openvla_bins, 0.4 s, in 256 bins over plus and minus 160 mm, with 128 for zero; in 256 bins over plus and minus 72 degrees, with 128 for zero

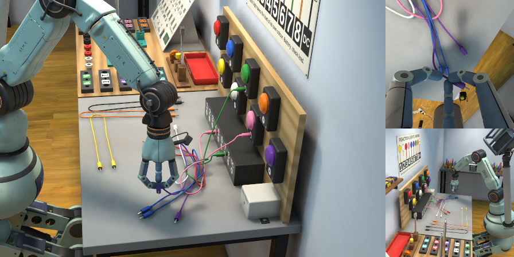R -90 154 1481, -2 92 40, 6 40 -92, 10, tips 0 -23 133, 7 1 137, -9 2 136. Base. Camera 988, 4 -86 -52

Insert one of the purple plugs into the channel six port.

131 91 154 130 83 102 0 128 128 128 128 128 128 128 128 128 128 128 128
